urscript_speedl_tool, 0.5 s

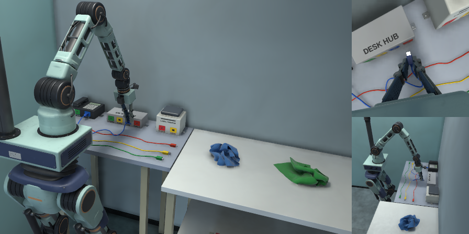R -207 700 1548, 13 96 23, 90 -1 -44, 15. Base. Camera 783, 3 40 92, 100 -7 0

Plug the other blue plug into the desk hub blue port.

speedl(in_tool([0.010, -0.066, 0.065, 0.06, 0.00, -0.28]), a=5)
rq_move(255)
set_base([0.000, 0.000, 0.000])
